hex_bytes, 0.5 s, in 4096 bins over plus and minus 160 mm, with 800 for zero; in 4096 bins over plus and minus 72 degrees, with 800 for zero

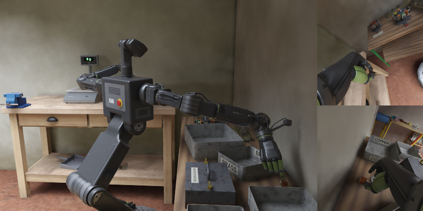R 470 501 1009, 32 94 -10, -25 -2 -97, 19, tips 15 23 124, 16 71 126, 7 43 74, -10 40 66, -21 39 60. L -158 339 2028, 1 100 0, -98 1 -21, 0, tips 15 -36 124, 16 -58 125, 6 -43 75, -10 -40 66, -21 -39 59. Base. Camera 562, 0 21 98, 100 2 0

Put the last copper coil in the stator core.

7B07D09978038007FACE28008008008008008008008008008008008008008008007FF7FC801800800800FFF800800800800800800800800800800800800800800800800800800
